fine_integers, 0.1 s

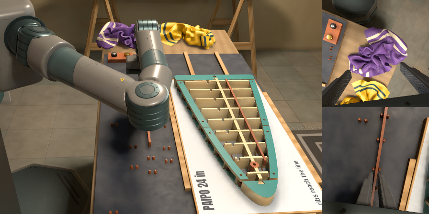R 378 -372 911, 0 0 -100, 86 -51 0, 14. L 638 172 1106, 0 0 -100, 0 100 0, 128. Base. Camera -235 -1266 1620, 50 66 -56, 81 -58 4
37813,-37228,91088,-27241,-15619,14,1375,63846,17240,110565,-4,-31402,-19,12800,0,0,0

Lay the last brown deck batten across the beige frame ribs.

37809,-37228,90268,-27239,-15624,-35,1375,63855,17252,110544,-3,-31399,-13,12800,-6,3,4
